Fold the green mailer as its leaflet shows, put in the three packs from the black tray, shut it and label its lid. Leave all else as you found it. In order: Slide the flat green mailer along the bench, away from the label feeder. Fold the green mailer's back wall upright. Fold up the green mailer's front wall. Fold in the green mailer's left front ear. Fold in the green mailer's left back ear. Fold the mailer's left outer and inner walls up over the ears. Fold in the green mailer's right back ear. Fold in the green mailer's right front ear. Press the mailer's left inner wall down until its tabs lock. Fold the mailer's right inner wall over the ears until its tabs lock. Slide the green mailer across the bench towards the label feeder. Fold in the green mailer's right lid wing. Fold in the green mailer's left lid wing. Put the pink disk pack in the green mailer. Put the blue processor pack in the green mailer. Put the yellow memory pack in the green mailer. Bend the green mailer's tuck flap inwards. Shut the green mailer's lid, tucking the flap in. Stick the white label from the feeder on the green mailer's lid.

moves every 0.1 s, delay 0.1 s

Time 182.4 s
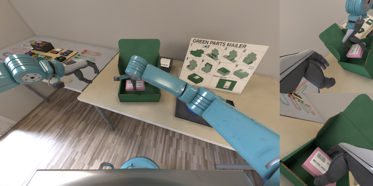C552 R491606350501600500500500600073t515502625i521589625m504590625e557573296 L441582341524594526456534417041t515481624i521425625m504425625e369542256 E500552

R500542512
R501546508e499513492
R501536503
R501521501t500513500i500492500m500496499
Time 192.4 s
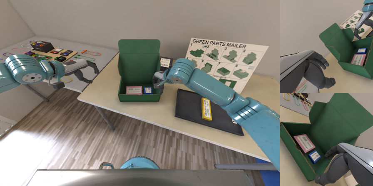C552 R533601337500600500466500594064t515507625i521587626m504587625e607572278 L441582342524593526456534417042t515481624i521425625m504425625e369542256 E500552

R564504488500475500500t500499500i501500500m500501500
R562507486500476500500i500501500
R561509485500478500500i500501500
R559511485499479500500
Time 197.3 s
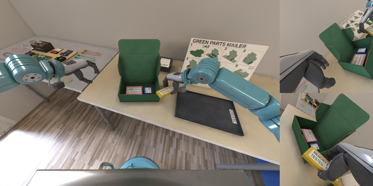C552 R535601336500600500462501593038t515520624i521574625m504574625e606571279 L441582341524594526456534417042t515481624i521425625m504425625e369542256 E500552

R434501509500520500500
R437502514501519500500e431505531
R442504521501518500500e433499525
R454507527501515501500e443496517
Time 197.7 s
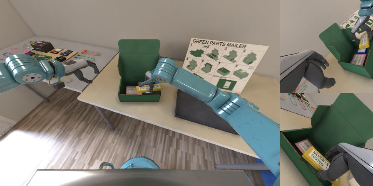C552 R509602343501600500490500600038t515520624i521574625m504574625e577575293 L441582342524594526456534417042t515481624i521425625m504425625e369542256 E500552

R467514529500511501500
R483532525
R494547517
R501541509501500500500
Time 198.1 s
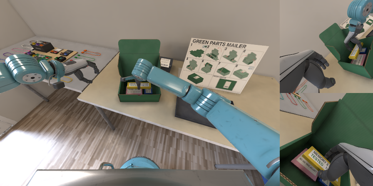C552 R499614353500600499500501600038t515520624i521574625m504574625e564576294 L441582342524594526456534417042t515481624i521425625m504425625e369542256 E500552

R502525503t501512498i499492499m500496499
R501511500t500504500i500497500m500498500
Rt500499500i500501500m500501500
Rt500499500i500501500m500501500
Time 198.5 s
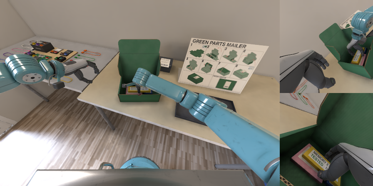C552 R500621354501600500500500600041t515519625i521574626m504575626e563579293 L441582342524593526456534417042t515481624i521425625m504425625e369542256 E500552

Rt500499500i500502500m500502500
Rt500498500i500502500m500503500
Rt500494500i500505500m500505500
Ri500505500m500505500
hold
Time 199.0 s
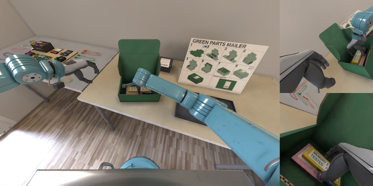C552 R500621354500600500500500600050t515514625i521579625m504580626e563579293 L441582342524593526456534417042t515481624i521425625m504425625e369542256 E500552

Ri500502500
hold
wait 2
R498478498
R497458495t500503500i500497500m500497500e501483510
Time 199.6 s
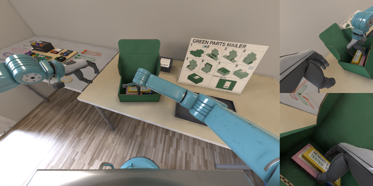C552 R500620354501600500500500600054t515512625i521582625m504582626e563578293 L441582341524594526456534417042t515481624i521425625m504425625e369542256 E500552

R498455488501497500500t500505500i500495500m500495500
R503465480502493500500t500505500i500495500m500495500 L502499501t500498500i500502500m500502500
R509477474506485499500t500505500i500495500m500495500 L511492504501498499500t500494500i500504500
R515486472509476499500t500504500i500495500m500495500 L524482508502495498500t500498500i500502500
